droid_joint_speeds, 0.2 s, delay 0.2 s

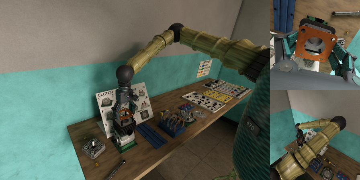R joints 111 49 53 119 93 66 103, 640 -218 225, 0 0 -100, 63 78 0, 89. Torso joints 810. Base. Camera 453 347 642, 21 -89 -41, -97 -24 4

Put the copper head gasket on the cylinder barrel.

[-0.03, -0.01, -0.01, 0.00, -0.03, -0.03, 0.02, 0.23, 0.000, 0.000, 0.000, 0.00]
